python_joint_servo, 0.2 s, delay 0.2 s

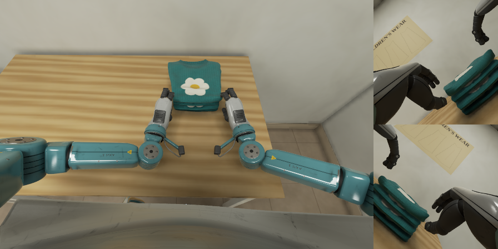R joints 33 38 -78 103 -61 -58 108, 506 -115 905, 77 14 -62, 61 11 78, 38, tips 15 20 124, 21 73 126, 4 73 125. L joints 44 30 -93 102 -54 -76 107, 496 82 906, 79 -7 -62, -61 5 -79, 38, tips 15 -20 125, 21 -73 125, 4 -73 126. Torso joints 362. Base. Camera 117 3 1402, 51 2 -86, 5 -100 0
right.servo_j([0.585, 0.666, -1.364, 1.798, -1.072, -1.006, 1.878])
right.gripper.move(0.038)
right.move_thumb(0.015, 0.020, 0.124)
right.move_index(0.021, 0.073, 0.126)
right.move_middle(0.004, 0.073, 0.125)
left.servo_j([0.760, 0.531, -1.631, 1.773, -0.951, -1.330, 1.866])
left.gripper.move(0.038)
left.move_thumb(0.015, -0.020, 0.125)
left.move_index(0.021, -0.073, 0.125)
left.move_middle(0.004, -0.073, 0.126)
torso.move(0.362)
base.move(0.000, 0.000, 0.000)

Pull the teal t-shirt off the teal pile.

right.servo_j([0.678, 0.813, -1.341, 1.903, -0.823, -0.840, 1.778])
right.move_thumb(0.015, 0.020, 0.125)
right.move_index(0.021, 0.074, 0.126)
left.servo_j([0.878, 0.713, -1.629, 1.919, -0.756, -1.139, 1.821])
